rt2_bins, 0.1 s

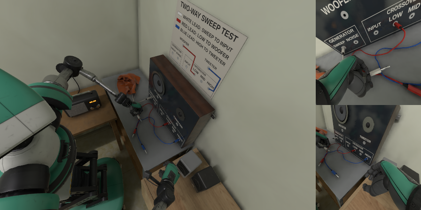R 503 -108 160, -13 36 -92, 82 57 11, 19, tips 15 30 124, 21 64 125, 4 64 125, -12 65 122, -28 67 109. L 430 328 26, -2 -24 -97, -91 -39 12, 0, tips 17 -37 106, 19 -53 107, 7 -45 63, -10 -42 56, -22 -42 51. Base. Camera 368 -275 948, 21 58 -79, 97 -23 8

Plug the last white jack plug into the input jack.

0 128 128 128 128 128 128 204 128 128 128 128 128 128 128 128 128 128 128 128 128 128 128 135 119 131 125 132 158 254 128 128 128 128 128 128 128 128 128 128 128 128 128 128 128 128 128 128
